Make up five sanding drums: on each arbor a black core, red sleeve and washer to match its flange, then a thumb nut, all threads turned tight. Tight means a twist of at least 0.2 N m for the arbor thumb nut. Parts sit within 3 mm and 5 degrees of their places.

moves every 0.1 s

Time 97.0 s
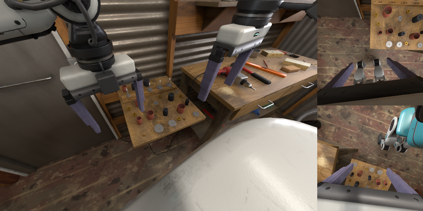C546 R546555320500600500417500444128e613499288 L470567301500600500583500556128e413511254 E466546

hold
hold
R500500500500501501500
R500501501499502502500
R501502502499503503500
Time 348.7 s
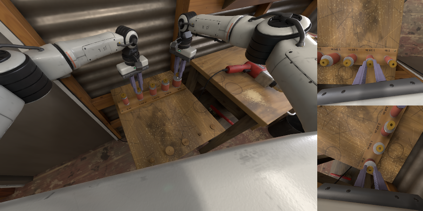C555 R529607382500600500431500573024e566530317 L471610353500600500420500440024e428536292 E488555

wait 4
R500501501
R500503501
R500505500500504500500
R500505500500511500500
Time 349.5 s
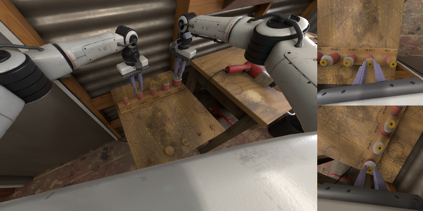C555 R529608382500600500433500574024e566531318 L471610353500600500420500440024e428536292 E488555

R500505500500517500500
R500504500500519500500
R500502500500515500500
hold
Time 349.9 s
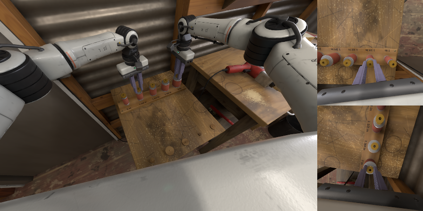C555 R529610382500600500452500588024e566531318 L471610353500600500420500440024e428536292 E488555

hold
hold
R500501500500522500500 L500501500500521499500
R500501500500544500500 L500501500500543499500
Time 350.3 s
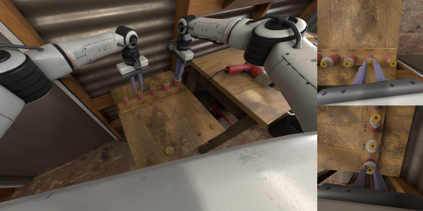C555 R529610382500600500466500594024e566531318 L471610353500600500413500450024e428536292 E488555

R500501500499552500500 L499501500500551500500
R500501500499553500500 L499501500500551500500
R500501500500553500500e497494501 L499501500500551500500
R500501500500553499500 L499501500500551500500
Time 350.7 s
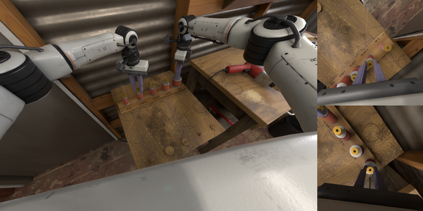C555 R529610382500600500543500590024e565530318 L471610353500600500403500524024e428536292 E488555

R500501500500553499500 L499501500500551500500
R500501500500552500500 L499501500500551500500
R500501500500552500500 L499501500500551500500
R500501500500553500500 L499501500500551500500
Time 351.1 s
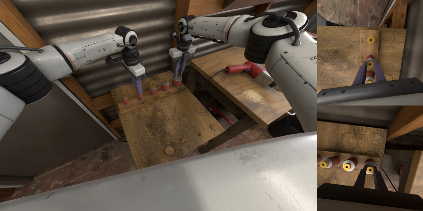C555 R529610382500600500594500533024e564529318 L471610353500600500447500585024e427537292 E488555

R500501500500553500500 L499501500500551500500
R501501500500553499500 L499501500500551501500
R501501500500553499500 L499501500500552501500
R501501500500553500500 L499501500500552500500
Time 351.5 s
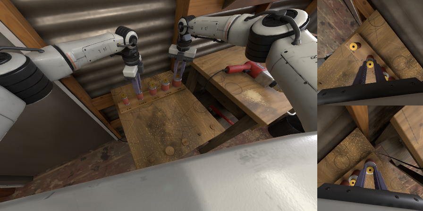C555 R529610382500600500589500455024e564528318 L471610353500600500522500598024e428537292 E488555

R500501499500553500500 L499501500500551500500
R500501499500552499500 L499501501500551500500
R500501499499552500500 L499501501500551500500
R500501499499553500500 L499501501500551500500
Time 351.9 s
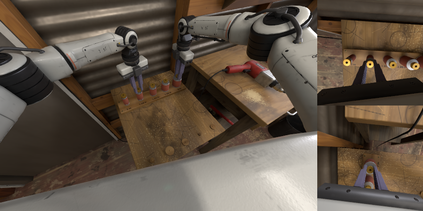C555 R529610382500600500531500405024e564527318 L471610353501600500584500555024e428537292 E488555

R500501499500553500500 L499502501500551500500
R500501499500553499500e496494500 L499502501501551500500
R500501499499553500500 L499502501501551500500
R500501499499549500510 L499502501500548500510
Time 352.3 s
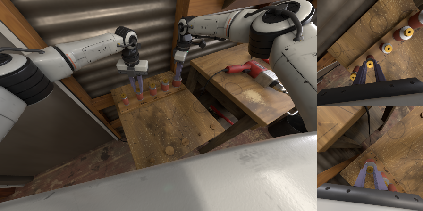C555 R529610382500600500454500411024e563526317 L471610353501600500598499481024e428537292 E488555

R500501499499531500500 L499502501500530501500
L499502501500511500500
hold
R500499501500500500500
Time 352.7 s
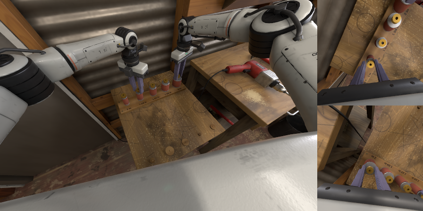C555 R529611382500600500432500427034e563525317 L471611353500600499590499455034e428538292 E488555

L501499500
R500500500
hold
hold
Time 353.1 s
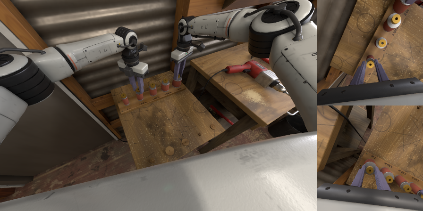C555 R529611382500600500431500427034e563525317 L471611353500600500590499456034e428538292 E488555

R500500500500477500500 L500499500500477500500
R500500500500454500500 L500499500500454501500
R500500500500446500500 L500500500500445501500
R500500500500445500500 L500500500500444500500
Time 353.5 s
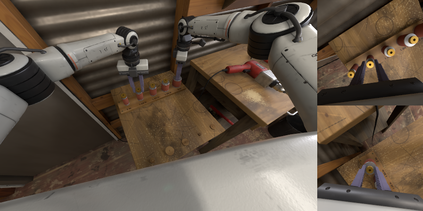C555 R529610382500600500489500401034e563526317 L471611353500600500598500519034e428537292 E488555

R500500500500445500500 L500500500500444500500
R500500501500445500500 L500500500500445500500
R500500501500445500500 L500500500500445500500
R500500500500445501500 L499500500501445500500
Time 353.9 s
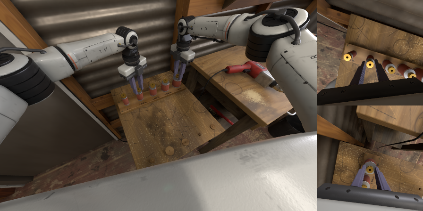C555 R529610382500600500566500425034e564528317 L471611353500600500552500585034e428537292 E488555

R500500500500445501500 L500500500501444500500
R500500500500445500500 L500500500500444500500
R500500500500445500500 L501500500500445499500
R499500500500446500500e499499500 L500500500500445500500
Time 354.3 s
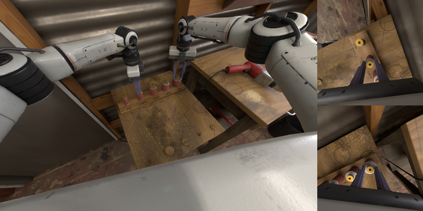C555 R529610382500600500600500497034e565530317 L471611353500600500471500596034e428537292 E488555

R500500500500446500500 L500500500500445500500
R499500500500445501500 L501499500500445500500
R500501500500445501500 L500499500500444500500
R500500500500445500500 L500500500500444500500
